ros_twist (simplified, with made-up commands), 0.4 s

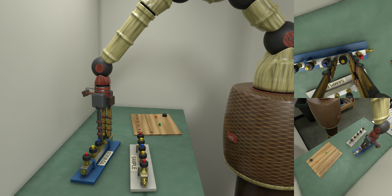R 676 -210 934, -1 0 -100, -56 -83 0, 37. Base. Camera 771 769 1333, -27 -93 -24, -96 27 3

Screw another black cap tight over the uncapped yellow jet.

twist: {linear: {x: 0.000, y: 0.000, z: 0.000}, angular: {x: 0.00, y: 0.00, z: 0.00}}
gripper: {position: 0.021}
cmd_vel: {linear: {x: 0.000, y: 0.000}, angular: {z: 0.000}}
